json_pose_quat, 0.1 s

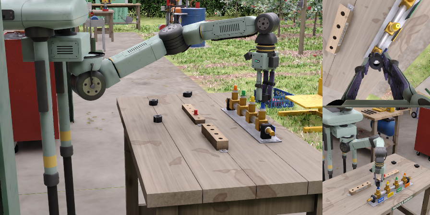R 850 -70 156, 0 0 -100, 77 64 0, 33. Base. Camera 473 -1619 518, 1 97 -26, 100 -1 -1
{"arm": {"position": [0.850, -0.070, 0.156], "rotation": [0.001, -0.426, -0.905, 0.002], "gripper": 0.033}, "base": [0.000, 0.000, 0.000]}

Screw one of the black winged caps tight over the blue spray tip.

{"arm": {"position": [0.850, -0.070, 0.136], "rotation": [0.001, -0.422, -0.906, 0.002], "gripper": 0.023}}
